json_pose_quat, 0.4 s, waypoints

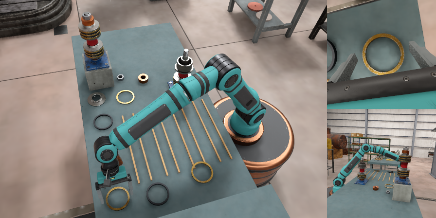R 917 333 37, 0 50 -87, 100 0 0, 110. Camera 890 746 1111, -22 -58 -79, -95 30 4
{"arm": {"position": [0.917, 0.333, 0.037], "rotation": [0.183, -0.683, -0.683, -0.182], "gripper": 0.110}}

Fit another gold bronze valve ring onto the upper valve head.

{"arm": {"position": [0.916, 0.331, 0.017]}}
